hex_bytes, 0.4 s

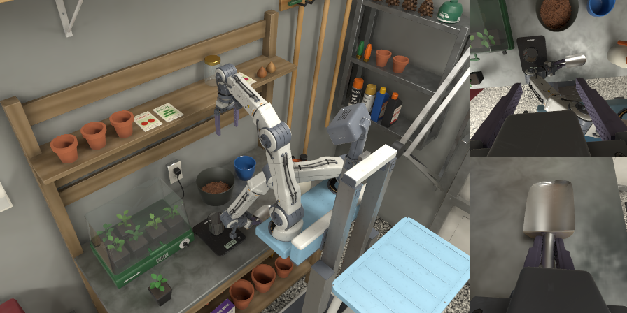R 98 1500 1256, 53 67 52, 70 0 -71, 17. L -34 954 1285, 0 100 0, 76 0 65, 80. Camera 1521, 0 65 76, 100 0 0

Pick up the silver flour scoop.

8C87D37127DB7A8796FFF800800800800800800000
